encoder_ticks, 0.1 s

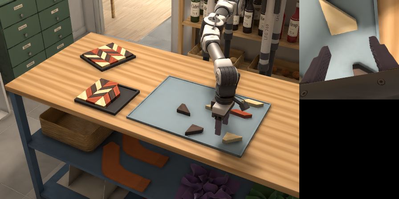R joints -2 93 -99 36 -80 87 -53, 905 238 68, 0 0 -100, 100 1 0, 64. Torso joints 626. Base. Camera 2052 628 1009, -70 -43 -56, -51 86 -2
2028,3111,918,2461,1135,3041,1444,64,626,0,0,2048

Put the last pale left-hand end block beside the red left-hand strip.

2030,3112,918,2463,1135,3041,1445,64,626,0,17,2048
